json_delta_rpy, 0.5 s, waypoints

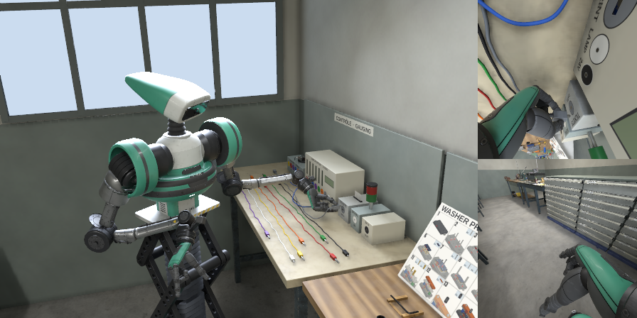R 277 -196 91, 60 0 -80, -1 -100 -1, 72, tips 15 -12 123, 15 106 124, 6 43 74, -10 40 66, -22 39 60. L 293 643 70, 99 12 0, -2 16 99, 4, tips 12 -35 124, 16 -63 126, 6 -45 64, -10 -42 57, -22 -42 51. Base. Camera 1170 -859 850, -67 68 -30, 72 69 -5

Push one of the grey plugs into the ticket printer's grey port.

{"right": {"position": {"x": -0.1, "y": 0.0, "z": 0.1}, "grip": 0.74, "thumb": {"thumb_x": -0.2, "thumb_y": 0.3, "thumb_z": 0.1}, "index": {"index_x": 0.2, "index_y": 0.1, "index_z": 0.5}, "middle": {"middle_x": 0.0, "middle_y": 0.0, "middle_z": -0.1}, "ring": {"ring_x": 0.0, "ring_y": 0.1, "ring_z": -0.1}, "little": {"little_x": 0.2, "little_y": 0.0, "little_z": -0.1}}, "left": {"position": {"x": -12.2, "y": -18.0, "z": -0.1}, "rotation": {"roll": 1.2, "pitch": 1.3, "yaw": -0.5}, "grip": 0.00, "thumb": {"thumb_x": 3.3, "thumb_y": -7.9, "thumb_z": -2.1}, "index": {"index_x": 1.4, "index_y": 12.9, "index_z": -3.8}, "middle": {"middle_x": 0.0, "middle_y": 0.6, "middle_z": 0.5}, "ring": {"ring_x": 0.4, "ring_y": -0.9, "ring_z": -0.5}, "little": {"little_x": 0.4, "little_y": -0.2, "little_z": -0.3}}, "base": {"forward": 0.1, "left": 0.1, "turn_left": 0.0}}
